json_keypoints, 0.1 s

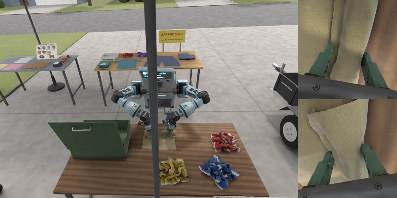R 492 -69 40, -1 31 -95, -100 -1 0, 50. L 491 75 40, 0 -30 -95, -100 0 0, 50. Base. Camera 1735 7 1265, -83 -6 -56, -4 100 -5
{"right": {"points": [492.5, -105.7, 154.2, 526.6, -68.6, 39.9, 457.0, -69.4, 40.1]}, "left": {"points": [491.1, 110.7, 154.5, 456.1, 75.1, 39.9, 525.8, 74.8, 39.9]}, "base": [0.0, 0.0, 0.000]}

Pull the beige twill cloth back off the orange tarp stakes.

{"right": {"points": [492.5, -105.7, 170.2, 526.6, -68.6, 55.9, 457.0, -69.4, 56.1]}, "left": {"points": [491.2, 110.7, 170.5, 456.2, 75.1, 56.0, 525.8, 74.8, 55.9]}}
